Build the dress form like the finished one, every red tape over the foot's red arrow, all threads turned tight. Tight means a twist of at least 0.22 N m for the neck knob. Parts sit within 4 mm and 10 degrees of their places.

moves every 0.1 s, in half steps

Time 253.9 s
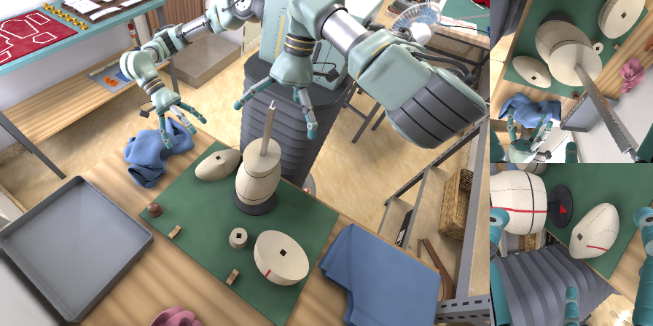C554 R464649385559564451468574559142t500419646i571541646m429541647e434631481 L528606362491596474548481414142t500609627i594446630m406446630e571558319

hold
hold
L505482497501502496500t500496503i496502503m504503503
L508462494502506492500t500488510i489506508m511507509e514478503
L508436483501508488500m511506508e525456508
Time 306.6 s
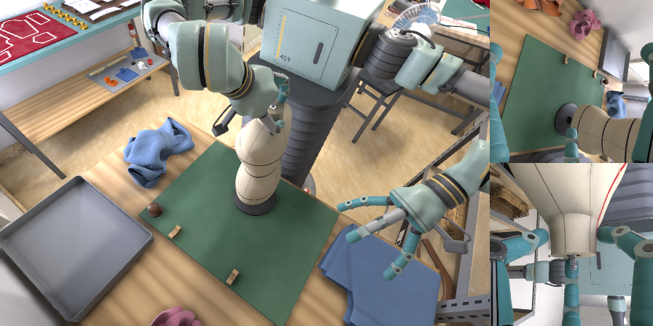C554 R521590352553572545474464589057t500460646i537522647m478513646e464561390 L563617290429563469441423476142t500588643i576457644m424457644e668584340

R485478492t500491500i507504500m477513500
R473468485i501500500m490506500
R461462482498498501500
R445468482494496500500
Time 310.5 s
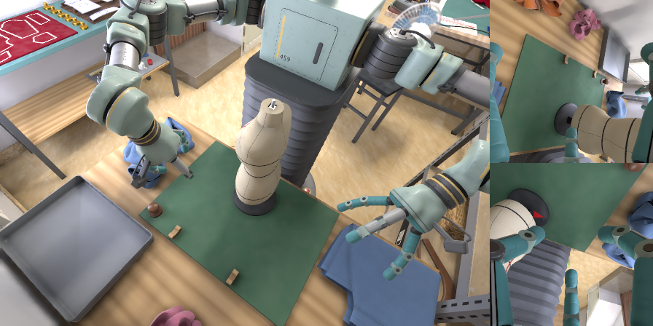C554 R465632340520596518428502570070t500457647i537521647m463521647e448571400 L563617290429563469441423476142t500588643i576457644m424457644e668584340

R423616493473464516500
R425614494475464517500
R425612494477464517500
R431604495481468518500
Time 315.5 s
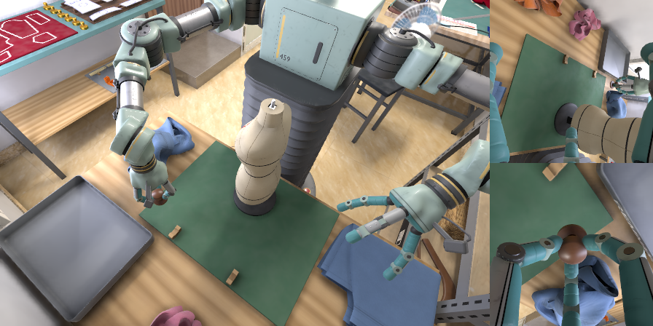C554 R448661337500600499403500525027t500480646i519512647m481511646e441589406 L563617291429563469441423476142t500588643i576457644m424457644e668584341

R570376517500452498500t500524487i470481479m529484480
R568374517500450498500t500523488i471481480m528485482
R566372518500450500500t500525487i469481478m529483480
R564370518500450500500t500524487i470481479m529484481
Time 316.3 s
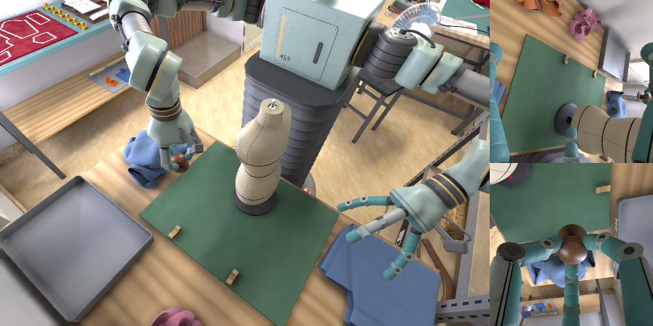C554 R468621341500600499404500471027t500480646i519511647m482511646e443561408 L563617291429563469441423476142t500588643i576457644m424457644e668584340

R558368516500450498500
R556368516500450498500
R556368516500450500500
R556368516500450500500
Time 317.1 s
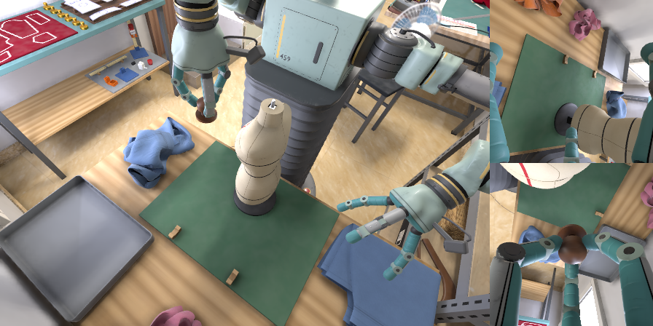C554 R487581345500600500434500425027t500480646i519511647m482511646e458534410 L563617290429563469441423476142t500588643i576457644m424457644e668584340

R589392522500450500500
R599406525500450500500
R609430527500452500500
R613452528498458500500
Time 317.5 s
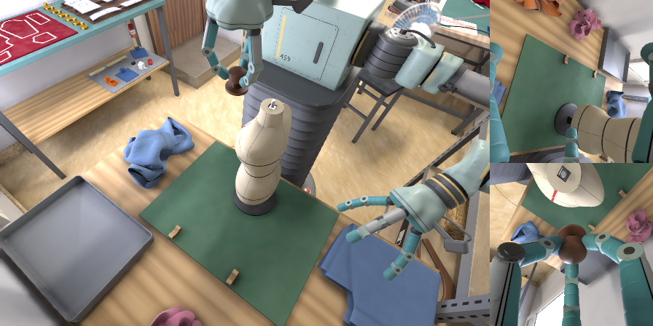C554 R503566348500600500456500410027t500480646i519511647m482511646e470524410 L564617291429563469441423476142t500588643i576457644m424457644e668584340

R607482526500466500500
R595504524500476500500
R572524518500486498500e517518473
R550536514500492498500
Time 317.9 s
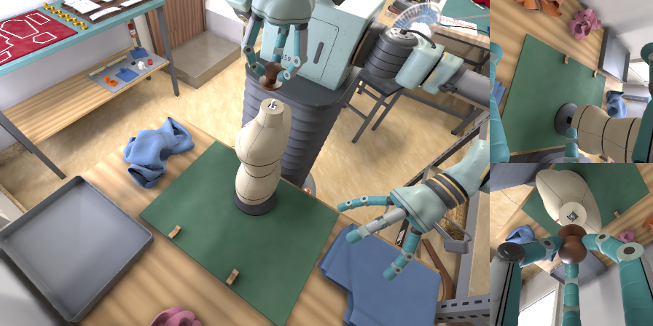C554 R518567351500600500468500405027t500480646i519511647m482511646e476522407 L564617291429563469441423476142t500588643i576457644m424457644e668584340

R526540511
R513534507
R503522505
R501510504
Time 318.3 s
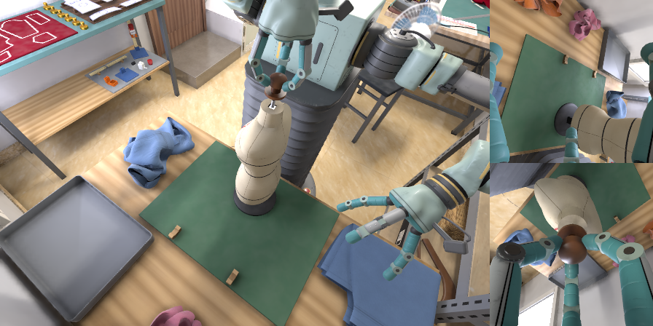C554 R520573352501600500470500405027t500480646i519511647m482511646e475526405 L563617290429563469441423476142t500588643i576457644m424457644e668584340

hold
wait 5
R497498503
hold
hold
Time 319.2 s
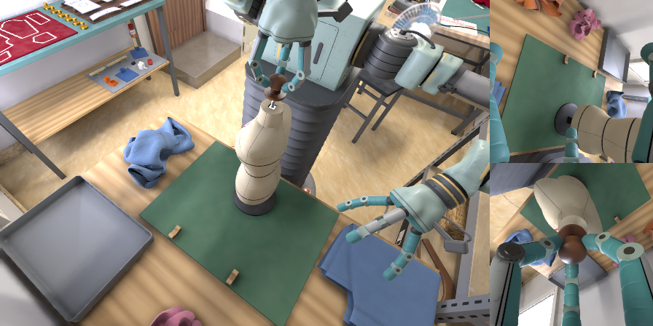C554 R520573352501600500469500405027t500480646i519511647m482511646e474526405 L563617290429563469441423476142t500588643i576457644m424457644e668584340

R497502503
R497508503
R498512501499500498500
R498512501
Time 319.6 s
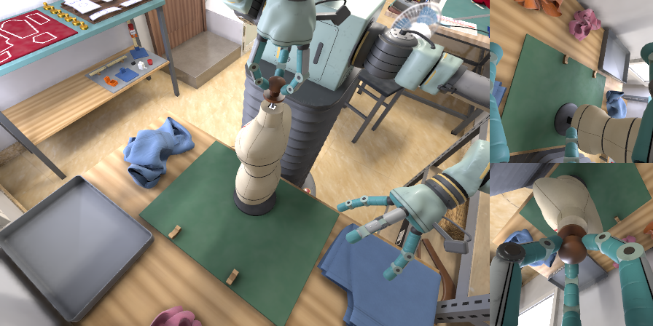C554 R520575352501600500469500405027t500480646i519511647m482511646e473527404 L563617290429563469441423476142t500588643i576457644m424457644e668584340

R498512501
R499512504
R499512504
R501512504
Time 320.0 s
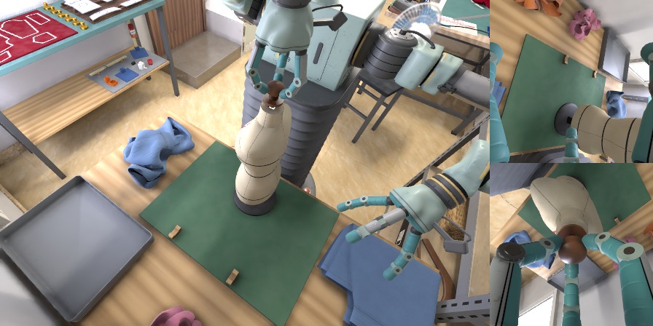C554 R520577352502600500469500405027t500480646i519511647m482511646e472528404 L563617290429563469441423476142t500588643i576457644m424457644e668584340

R501514504
R501516504
R499512504
hold
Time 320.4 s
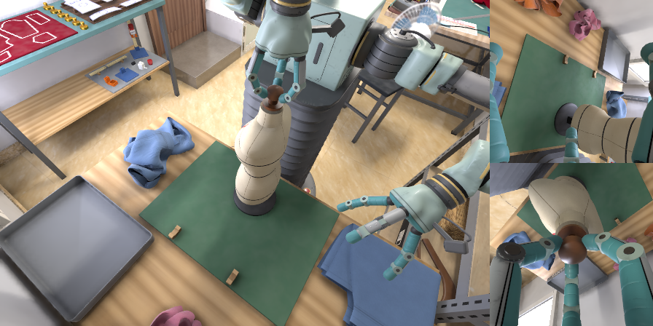C554 R520579352502600499469500405027t500480646i519511647m482511646e471530403 L563617290429563469441423476142t500588643i576457644m424457644e668584340

Rt501523488i470481479m527484482
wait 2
R499500504500516500500
R499500504500538500500
R499500504500576500500
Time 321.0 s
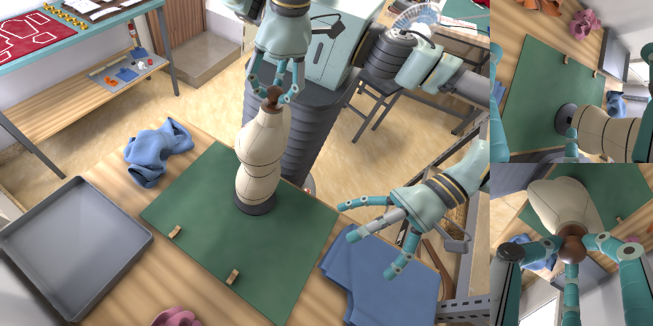C554 R520580352502600499463500407027t500480646i520511647m482511646e471530403 L563617290429563469441423476142t500588643i576457644m424457644e668584340

R501500504500608500500t501525487i468481477m529483481
R501500504500630500500t501527484i465479473m532481477
R501500504500642500500t501530482i462477469m535480473
R501500504500646500500t501531481i461477467m536479471
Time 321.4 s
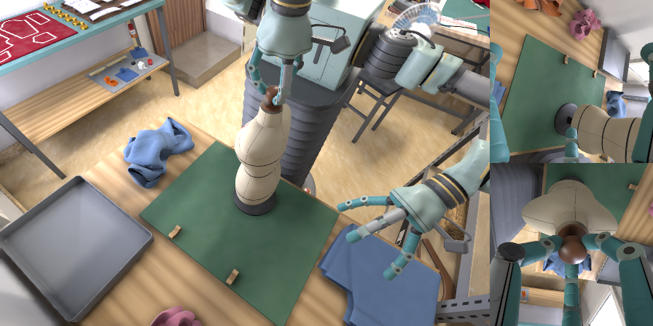C554 R520580352501600499415500447026t500480646i520511646m482511646e471530403 L563617290429563469441423476142t500588643i576457644m424457644e668584340

R501500504500646500500t501531481
R501500504500646500500t501531481e502508492
R501500504500646500500
R499500504500648500500t501529483i463478470m534480474
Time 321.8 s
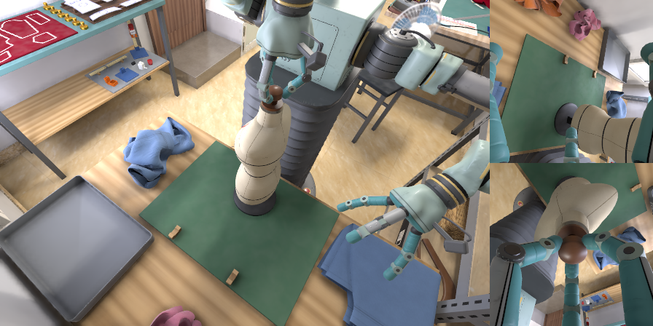C554 R520580352500600498403500523026t500480646i520511646m482511646e471530403 L563617290429563469441423476142t500588643i576457644m424457644e668584340

R499500504500648500500t501530482i462478469m534479473
R499500504500648500500t501531481i461477467m536479471
R499500504500648500500t501531481
R500500502500648500500t501531481
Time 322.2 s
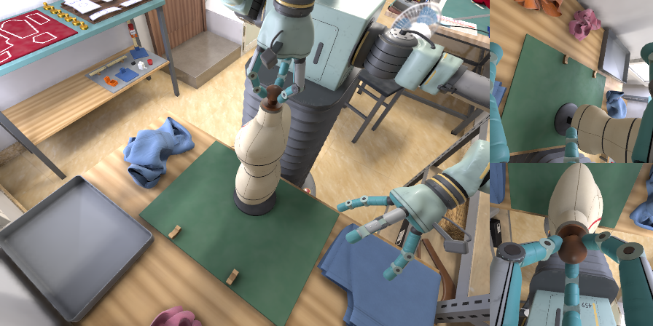C554 R520580352499600499449500586026t500480646i520511646m483511646e472531402 L563617290429563469441423476142t500588643i576457644m424457644e668584340

R500500502500648500500
R500500502500648500500e503512488
R500500502500648500500
R500500502500646500500
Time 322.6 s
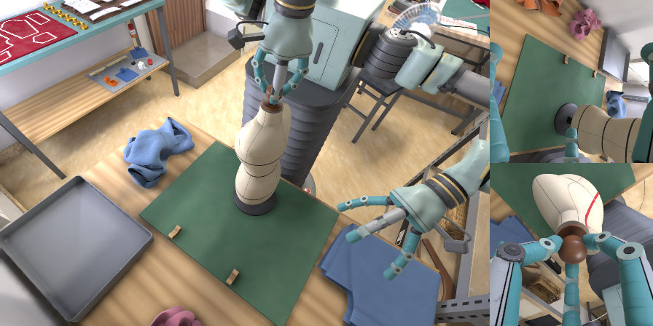C554 R520580352499600500527500596026t500480646i520511646m483511646e472532401 L563617291429563469441423476142t500588643i576457644m424457644e668584340

R499498504500646500500
R497498503500646500500
R497500503500648500500
R497500503500648500500t501526485i465480474m530481478
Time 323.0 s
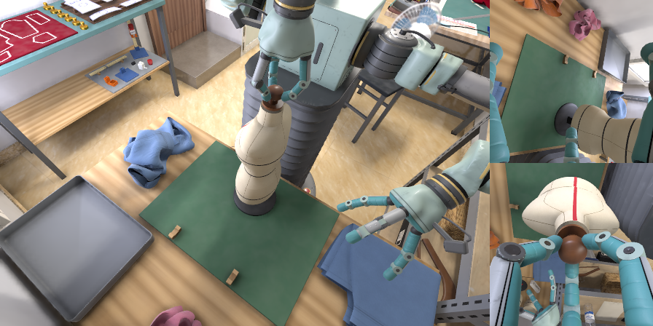C554 R520580351499600501588500548026t500480646i520511646m483511646e472533401 L563617290429563469441423476142t500588643i576457644m424457644e668584340

R499500504500648500500t501522488i469483479m526483483
R499500504500648500500t501526486i466481475m529481479e495520488
R499500504500648500500t501529483i463479471m533480475
R497500503500648500500t501531480i460477466m536478471
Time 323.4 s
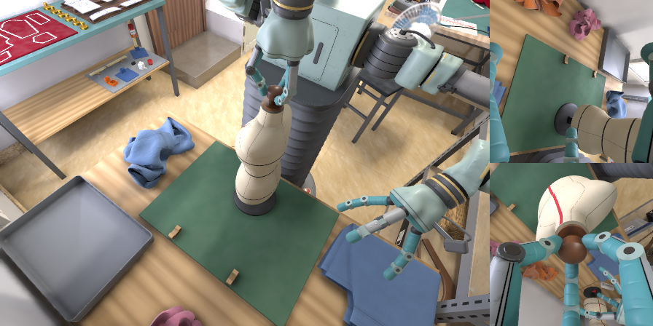C554 R520580352500600502595500470026t500480646i519511646m482511646e471535399 L563617291429563469441423476142t500588643i576457644m424457644e668584340

R497500503500640500500t501531480
R499498504500602500500t501531480
R499498504500560500500t501531481
hold
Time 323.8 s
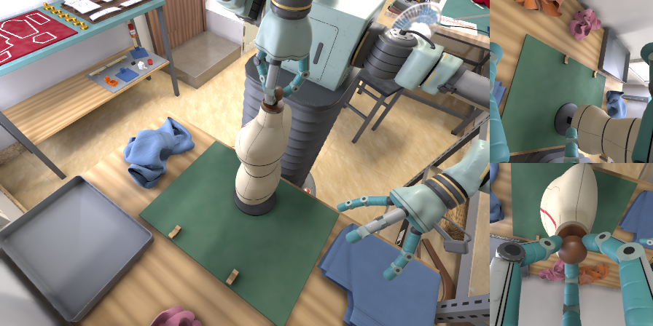C554 R520580352501600501561500420026t500480646i519511646m482511646e470537399 L563617290429563469441423476142t500588643i576457644m424457644e668584340

Rt501526485i465480473m530481478
Rt501522489i469482479m526484483
Rt501522488
Rt501517492i476486485m520487488
R499500504500498500500t500506497i491495496m507495497
R499500504500496500500t500499500i500501500m500501500
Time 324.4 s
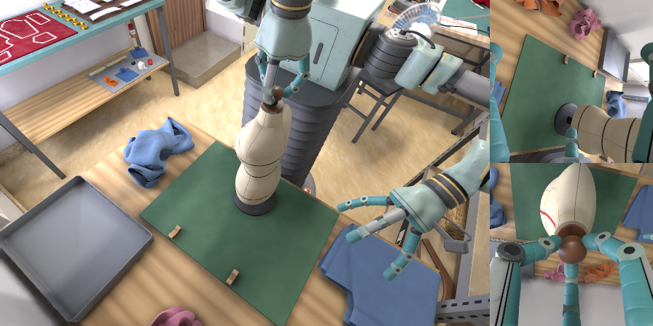C554 R520580351501600501558500418027t500479646i520511647m481511646e470537399 L563617290429563469441423476142t500588643i576457644m424457644e668584340

R499500504500494500500t500499500i501501500m499501500
R499500504498488500500t500498500i502501500m498502500
R499500504498452500500t500497500i503502500m497502500
R501498504498412500500t500494500i504502500m495503500
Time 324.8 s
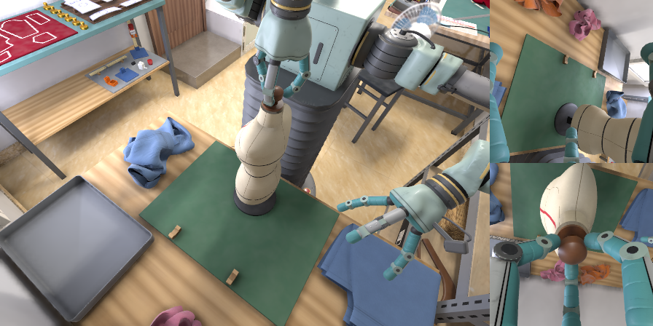C554 R520580351501600501564500423034t500476646i522513647m479513646e469537399 L563617290429563469441423476142t500588643i576457644m424457644e668584340

R501496504498380500500m496502500
R501496504498366500500
R499496504498360500500
R499496504498358500500
